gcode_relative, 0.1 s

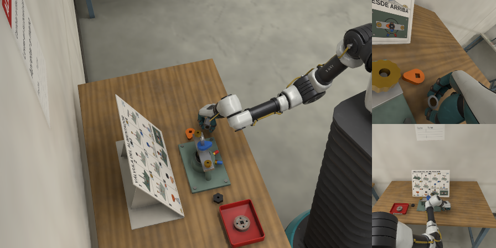R 412 -504 27, 0 -1 -100, 26 -96 1, 18, tips 15 30 124, 24 64 126, 6 62 125, -10 40 63, -21 39 57. Base. Camera 1062 681 1562, -28 -61 -74, -88 48 -5

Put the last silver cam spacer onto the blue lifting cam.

G91 G1 X0.6 Y0.7 Z17.9 A0.0 B0.0 C0.7 S3.4
M100 (little) -0.2 0.1 -1.1
